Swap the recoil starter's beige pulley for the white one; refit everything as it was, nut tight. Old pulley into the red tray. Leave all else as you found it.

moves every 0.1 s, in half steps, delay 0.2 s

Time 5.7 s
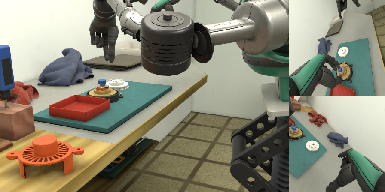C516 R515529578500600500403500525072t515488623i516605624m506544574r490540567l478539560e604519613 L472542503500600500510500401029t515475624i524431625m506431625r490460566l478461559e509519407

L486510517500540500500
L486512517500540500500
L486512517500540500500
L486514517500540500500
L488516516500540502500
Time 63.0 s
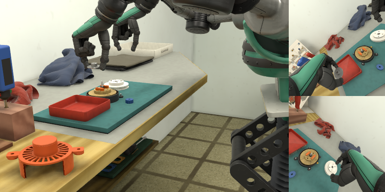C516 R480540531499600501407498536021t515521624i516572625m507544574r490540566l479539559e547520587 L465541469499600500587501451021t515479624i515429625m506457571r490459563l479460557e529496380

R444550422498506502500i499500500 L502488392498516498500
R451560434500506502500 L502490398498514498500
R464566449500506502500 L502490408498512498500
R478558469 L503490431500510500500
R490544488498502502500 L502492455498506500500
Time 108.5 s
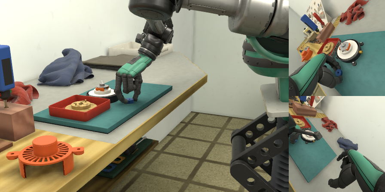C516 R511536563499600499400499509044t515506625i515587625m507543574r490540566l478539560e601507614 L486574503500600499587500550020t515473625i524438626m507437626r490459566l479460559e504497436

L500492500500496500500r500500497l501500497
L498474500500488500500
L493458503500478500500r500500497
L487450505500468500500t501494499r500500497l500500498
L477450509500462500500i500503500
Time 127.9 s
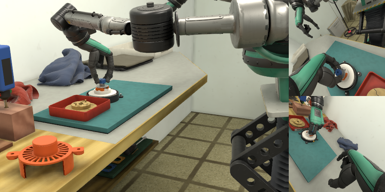C516 R511536563499600499400499509044t515506625i515587625m507543574r490540566l478539560e601507614 L465560512500600500426500432020t515471625i524436626m506436626r490457556l478458551e504515442

L500500498500412500500t500503500i500498500m500498500
L501498496502386500500t500505500i500493500m500495500r500501502l500501501e508494373
L502498498502382500500t500504500i499493499m500496499r501503503l500500503
L504498501502390500500i499495499r500502506l500501504
L505500503502398500500i499499500r500501504e512460447
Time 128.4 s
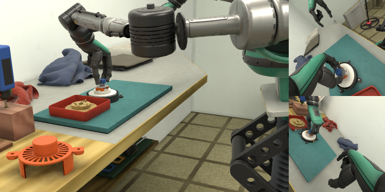C516 R511536563499600499400499509044t515506625i515587625m507543574r490540566l478539560e601507614 L464560512499600498478498402029t515475624i524431626m506432626r490458557l478459552e505514420

L503498503502404500500i500501500r500500503l501502505
L502498502502406500500r500500502l501502503
L500500502502404500500r500500502l501501503
L500500502500396500500r500500502
L500500502500390500500r500500502l500500502
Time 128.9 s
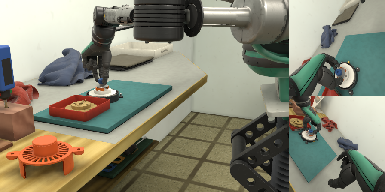C516 R511536563499600499400499509044t515506625i515587625m507543574r490540566l478539560e601507614 L465560512500600499567499426032t515476624i524429625m506430625r490460563l478461558e506505413

L500498502500384500500r500500502
L500500502500382500500r500500502
L500500502498380500500e492496609
L500500502498380500500
L500498502498380500500
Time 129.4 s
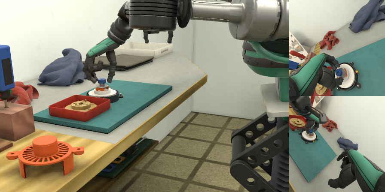C516 R511536563499600499400499509044t515506625i515587625m507543574r490540566l478539560e601507614 L465560512501600501600499505032t515476624i524429625m506430625r490460565l478461560e504504431

L502502500497380497500e515512616
L502502500497380497500e526504614
L502500500498384500500e531506607
L504498501500422500500
L504500499500466500500
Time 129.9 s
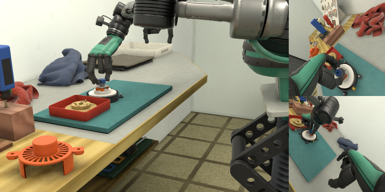C516 R511536563499600499400499509044t515506625i515587625m507543574r490540566l478539560e601507614 L464560513500600501537499593032t515476624i524429625m506430625r490460566l478461560e508506459

L500500498
hold
hold
L500498500t500495500i500505500m500505500
hold
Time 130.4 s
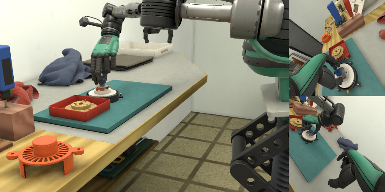C516 R511536563499600499400499509044t515506625i515587625m507543574r490540566l478539560e601507614 L465560513500600501523499597032t515476624i524429625m506430625r490460566l478461560e509507463

Lt500495500i500505500
Lt500495500i500505500m500505500
Lt500496500i500505500m500505500
L500500500498508500500t500501500i500505500m500501500
L500500500500546500500t500497499i500501499m500501499l501500499e489466467
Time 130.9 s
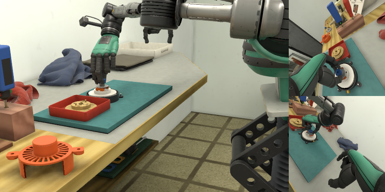C516 R511536563499600499400499509044t515506625i515587625m507543574r490540566l478539560e601507614 L464560513500600501524499597020t515471625i524436626m506436626r490460566l478461560e509506463

L500502500500590500500t501491497i499503498m500503498r500500498l501500498
L502502498500614500500t502486496i499504498m500506497r500500497l501500497e478450405
L502500498500618498500i499505499m500506498
L501500496500618498500t501488497r500500497l501500497
L500500498500618500500t500488497r500500497
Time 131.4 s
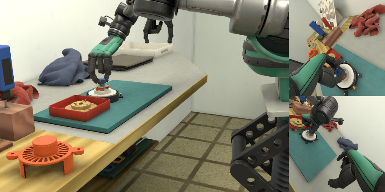C516 R511537563499600499400499509044t515506625i515587625m507543574r490540566l478539560e601508614 L465560513501600500587499549018t516469624i524437625m506436625r490460563l479461557e505498446

L500500498502618500500l501500498
L501500496502618500500r500500497l500500498e507508395
L501500496500616498500
L500500498500614498500t499489497i499506498r500499497l500500498
L498500498502606498500e510522447
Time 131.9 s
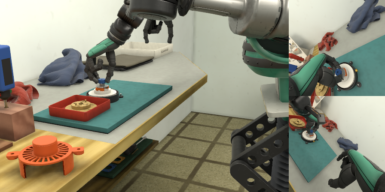C516 R511536563499600499400499509044t515506625i515587625m507543574r490540566l478539560e601507614 L465560512500600498587499451018t516469624i524436625m506436625r490460559l479461554e506498420

L498500498504596501500
L498498500502590500500t499489497r499499498l500499499
L498500500502590498500
L496498499500592498500e491570523
L496500499500600500500r500498499l500499499
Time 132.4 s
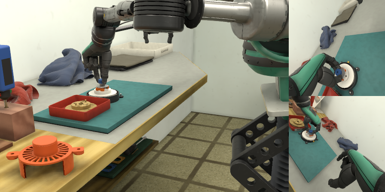C516 R511537563499600499400499509044t515506625i515587625m507543574r490540566l478539560e601507614 L465561512500600499529499404018t515469624i524437625m506436625r490459557l479460552e506506413

L496500499500610500500
L496500499500618500500
L498500500500618500500
L500500500500586498500
L500500500500542498500
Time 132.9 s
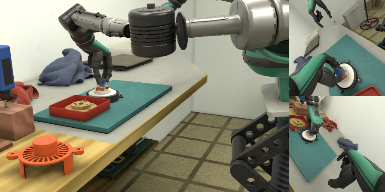C516 R511536563499600499400499509044t515506625i515587625m507543574r490540566l478539560e601507614 L465561512499600500440500420018t515469624i524437625m506436625r490457556l478459551e503516434

hold
L500498498
L500498500498500502500
Lt500493498i499503499m500504498l500499500
L500498500498500502500t500498500i500501500m500501500l500499500
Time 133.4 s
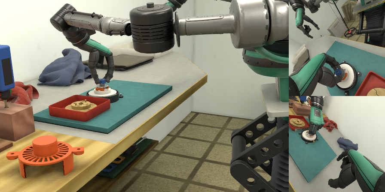C516 R511536563499600499400499509044t515506625i515587625m507543574r490540566l478539560e601507614 L465561512500600500426500433018t515469624i524437625m506436625r490457556l478459551e504516442

Lt500501500i500499500m500499500l500501500
Lt500501500i500499500m500499500l500501500
L500500500500486500500t500502500i500498500m500498500
L500500500500444500500t500502500i500498500m500497500e496502427
L500500498500404502500t500506500i500495500m500495500r500501502l501500501
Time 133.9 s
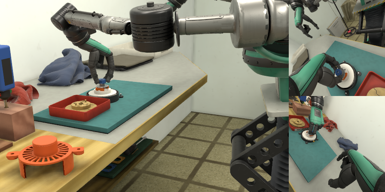C516 R511537563499600499400499509044t515506625i515587625m507543574r490540566l478539560e601507614 L464561512499600499431499428023t515472625i524435625m506434626r490457556l478459551e504516441

L501498496500384500500m500497500r500503504l502502503
L502498498502384500500t500504500r500501505l501501505e513478396
L504498501502392500500r500501503
L503500503502400500500r500499504l500500502
L502498502502404500500l500500502
